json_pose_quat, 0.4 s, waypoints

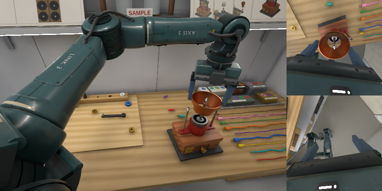R 291 -298 1080, 0 0 -100, 0 -100 0, 110. L 519 83 988, 1 0 -100, 29 -96 0, 95. Base. Head 35 35. Camera 102 50 1258, 67 46 -58, 57 -82 0
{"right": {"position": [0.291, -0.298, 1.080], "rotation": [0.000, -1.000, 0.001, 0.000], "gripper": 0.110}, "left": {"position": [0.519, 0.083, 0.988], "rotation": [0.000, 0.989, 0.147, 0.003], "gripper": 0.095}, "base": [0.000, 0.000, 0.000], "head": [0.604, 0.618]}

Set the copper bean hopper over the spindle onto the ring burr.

{"right": {"position": [0.290, -0.299, 1.080]}, "left": {"position": [0.518, 0.083, 0.950], "gripper": 0.085}, "head": [0.603, 0.618]}
